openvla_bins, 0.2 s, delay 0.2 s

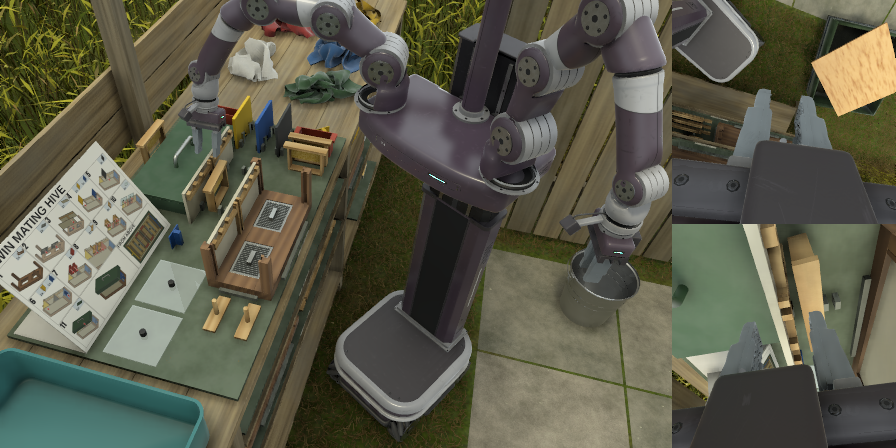R -361 -208 1538, -9 84 54, 96 21 -16, 43. L 493 88 1057, -2 68 73, -11 72 -68, 24. Base. Camera 1151, 3 -68 -73

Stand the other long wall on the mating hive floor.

128 128 128 128 128 128 117 128 128 128 128 128 128 65 128 128 128
